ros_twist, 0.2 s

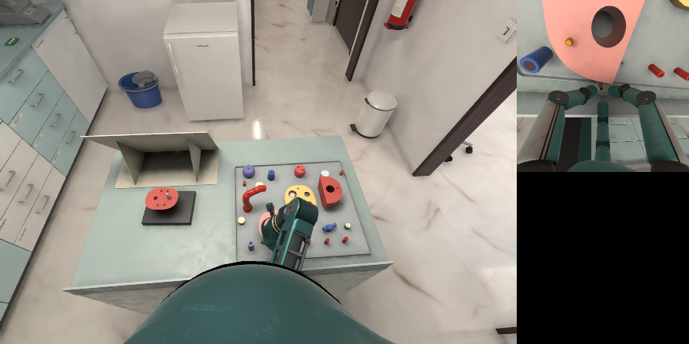R 350 -101 929, -16 -13 -98, -35 -92 18, 20, tips 0 -19 153, 16 9 152, -16 9 152. Base. Head -5 54. Camera 102 -6 1722, 58 -5 -81, -9 -100 0

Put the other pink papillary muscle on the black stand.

twist: {linear: {x: 0.005, y: -0.001, z: -0.064}, angular: {x: 0.00, y: 0.00, z: 0.00}}
gripper: {position: 0.021}
thumb: {thumb_x: 0.000, thumb_y: 0.000, thumb_z: 0.000}
index: {index_x: 0.000, index_y: 0.000, index_z: 0.000}
middle: {middle_x: 0.000, middle_y: 0.000, middle_z: 0.000}
cmd_vel: {linear: {x: 0.000, y: 0.000}, angular: {z: 0.00}}
head: {pan: 0.00, tilt: 0.00}
